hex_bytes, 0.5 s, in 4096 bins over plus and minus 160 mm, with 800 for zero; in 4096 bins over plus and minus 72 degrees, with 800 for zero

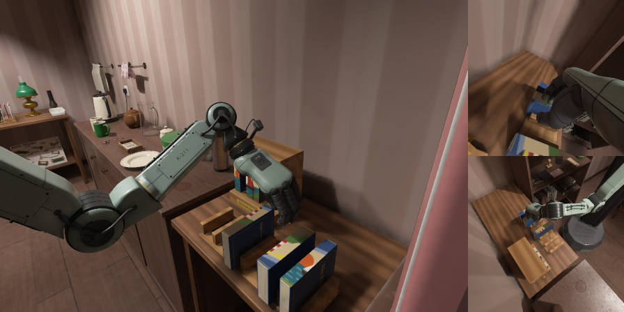R 98 374 516, 22 97 6, 60 -8 -80, 32, tips 19 31 149, 27 82 150, 5 82 150, -16 82 145. Camera 525, -2 40 91, 100 6 0

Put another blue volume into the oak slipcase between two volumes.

67FCF38CF88B55A7B3B87800800800800800800800800800800800800
